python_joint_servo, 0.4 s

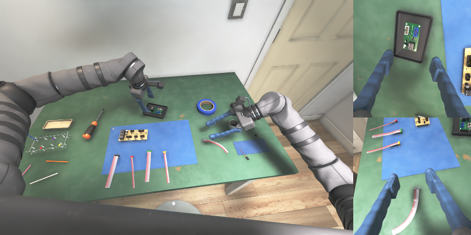R joints 27 43 -29 106 -109 97 -93, 439 -118 105, -14 80 -58, 98 18 0, 50. L joints 77 44 -84 103 -141 96 -70, 583 198 102, 25 -2 -97, -95 18 -25, 70. Camera 95 7 620, 61 5 -79, 9 -100 0
right.servo_j([0.464, 0.742, -0.510, 1.847, -1.909, 1.695, -1.626])
right.gripper.move(0.050)
left.servo_j([1.343, 0.762, -1.468, 1.790, -2.459, 1.675, -1.222])
left.gripper.move(0.070)

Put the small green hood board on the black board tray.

right.servo_j([0.466, 0.744, -0.510, 1.844, -1.904, 1.699, -1.630])
left.servo_j([1.339, 0.797, -1.460, 1.865, -2.497, 1.660, -1.171])
